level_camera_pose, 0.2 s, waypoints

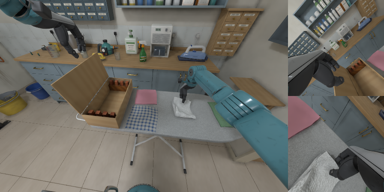R 269 477 465, -5 88 -46, 9 47 88, 11, tips 15 34 124, 21 60 126, 4 60 126. L -250 125 386, 3 98 21, -10 21 -97, 30, tips 15 -24 124, 21 -69 126, 4 -69 126. Base. Head 6 43. Camera 1393, 0 68 73, 100 0 0
R567619366495588454509547588011t500500500i500500500m500500500 L438531346503598521490521403030t500500500i500500500m500500500 B500500500 E500500

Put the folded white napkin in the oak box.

R567618368495591459510542590025t500491500i500508500m500509500 L438531346502598520489520403030i500501500 E498500
